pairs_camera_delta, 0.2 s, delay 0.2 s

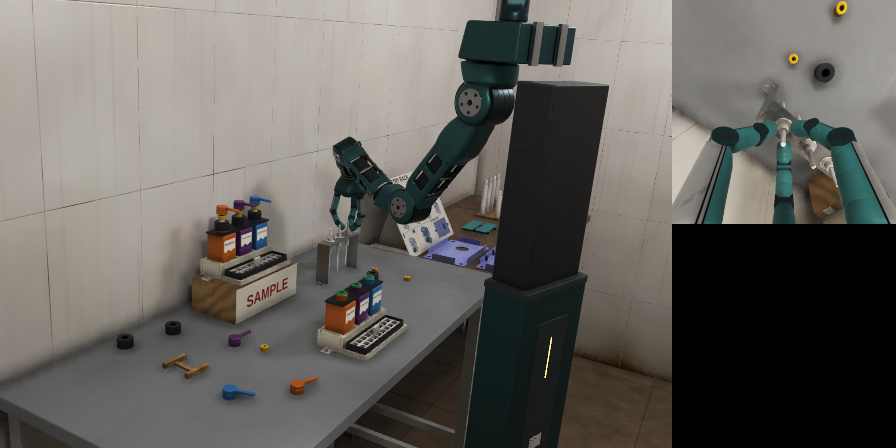R 37 3 2027, -6 96 27, -30 24 -92, 19, tips 0 -18 152, 16 9 152, -15 9 152. Base. Camera 702, 6 -96 -28

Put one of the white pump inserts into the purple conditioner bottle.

position x=+0 y=+1 z=+0 rotation rx=+0.1 ry=+0.0 rz=+0.1 grip=-8 thumb thumb_x=+0 thumb_y=+4 thumb_z=+0 index index_x=-3 index_y=-2 index_z=+0 middle middle_x=+4 middle_y=-2 middle_z=+0 | base forward=+0 left=+0 turn_left=+0.0
